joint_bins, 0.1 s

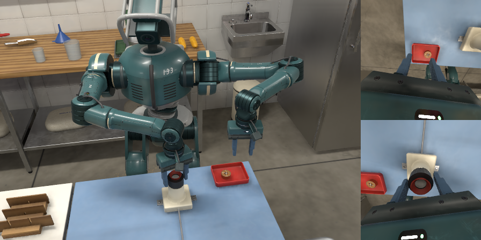R joints 97 -2 -97 76 -82 85 -129, 446 86 110, 0 0 -100, 44 -90 0, 64. L joints 122 72 -114 118 -78 92 -135, 376 321 170, -1 0 -100, 0 -100 0, 45. Torso joints 385. Base. Camera 1238 136 919, -82 -3 -58, -1 100 -3

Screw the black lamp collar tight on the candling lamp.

127 129 129 129 127 128 107 148 128 128 128 128 128 128 128 105 128 128 128 128
